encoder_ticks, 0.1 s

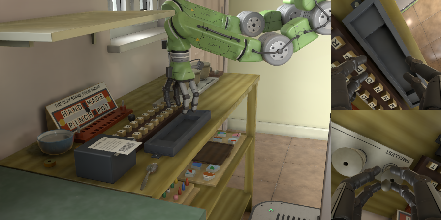R joints -34 16 56 38 123 144 42, 509 90 118, -1 -1 -100, -43 90 -1, 16, tips 19 -16 147, 18 16 146, -18 17 146, -18 -17 146. L joints 28 -37 83 65 122 145 59, 383 359 78, 0 0 -100, -82 57 0, 73, tips 19 45 146, 18 -44 146, -18 -44 146, -18 45 146. Torso joints 691. Base. Camera -61 1462 453, 39 -87 -31, -91 -40 -3
1661,2233,2687,2478,3443,3685,2522,16,19,-16,147,18,16,146,-18,17,146,-18,-17,146,2367,1624,2998,2790,3437,3699,2720,73,19,45,146,18,-44,146,-18,-44,146,-18,45,146,691,0,0,2048

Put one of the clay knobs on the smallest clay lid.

1643,2274,2637,2481,3465,3661,2560,16,19,-17,147,18,16,147,-18,12,145,-18,-13,146,2367,1623,2999,2791,3437,3700,2720,74,19,44,146,18,-45,147,-18,-45,146,-18,45,146,691,0,0,2048
